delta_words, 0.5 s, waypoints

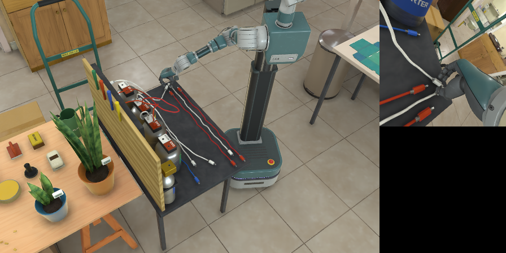R -128 1596 1661, 2 100 8, -98 0 21, 22, tips 15 28 124, 24 65 125, 6 65 125, -10 40 66, -22 39 60. Base. Camera 2334, 1 77 64, 100 -1 0

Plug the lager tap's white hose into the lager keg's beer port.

R right 1 down 6 away 30 cw 1 close 11t500506500i500495500m500495500r500500500l500500500 B500500500
